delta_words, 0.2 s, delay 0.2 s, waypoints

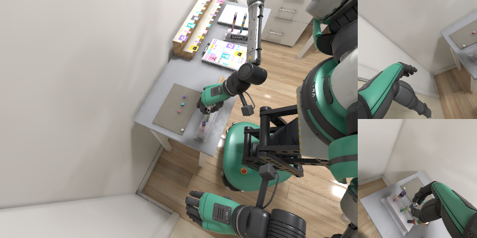R 66 575 278, 1 100 0, -100 1 3, 13, tips 15 34 125, 23 61 125, 7 63 125, -11 42 57, -22 40 51. L 43 521 -37, 0 100 0, 98 0 -22, 96, tips 15 12 123, 21 -106 124, 4 -106 125, -13 -107 122, -28 -104 102. Base. Camera 1537, -9 92 39, 100 10 0

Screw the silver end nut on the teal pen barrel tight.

R away 1 ccw 47 open 3t500498500i500501500m500500500r501497507l501499505 L right 0 B500500500
